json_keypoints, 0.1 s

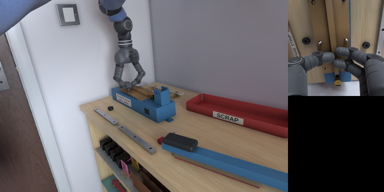R 716 133 84, 0 1 -100, -98 21 1, 0, tips 0 -15 159, 15 9 161, -15 4 158. Camera 263 -570 339, 56 75 -35, 77 -62 -10
{"arm": {"points": [716.9, 131.3, 204.0, 726.2, 130.8, 83.9, 706.7, 135.1, 84.1], "thumb": [0.0, -15.2, 159.1], "index": [15.2, 9.0, 161.1], "middle": [-15.2, 4.0, 158.1]}}

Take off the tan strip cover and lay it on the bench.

{"arm": {"points": [717.0, 131.1, 197.8, 726.5, 130.5, 77.8, 706.9, 134.8, 77.9], "thumb": [0.0, -10.5, 156.5], "index": [15.2, 2.0, 157.4], "middle": [-15.2, 3.9, 158.2]}}
